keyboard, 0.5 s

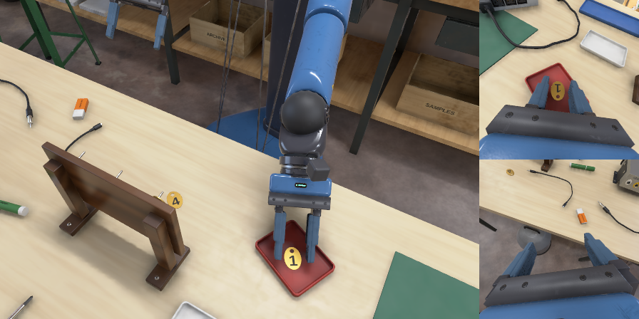R -238 463 757, -22 71 -67, -97 -24 7, 94. L 87 550 276, -8 61 -79, -99 0 10, 39. Base. Camera 574, 0 76 65, 100 0 0

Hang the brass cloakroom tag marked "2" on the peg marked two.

L> a7 r32 w3 i1 q3 j6 z5
